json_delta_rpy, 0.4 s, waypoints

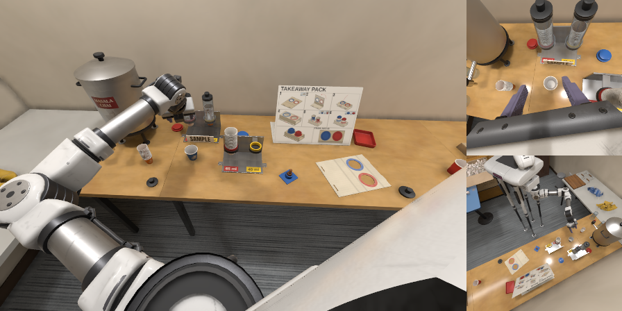R 856 -112 279, 57 -11 -82, -19 -98 0, 69. Base. Camera 240 -35 707, 60 -30 -74, -45 -89 0

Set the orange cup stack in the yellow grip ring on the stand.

{"arm": {"position": {"x": 47.5, "y": 99.5, "z": -32.0}, "rotation": {"roll": -0.2, "pitch": -1.0, "yaw": 9.7}}, "base": {"forward": -0.1, "left": -0.1, "turn_left": 0.0}}
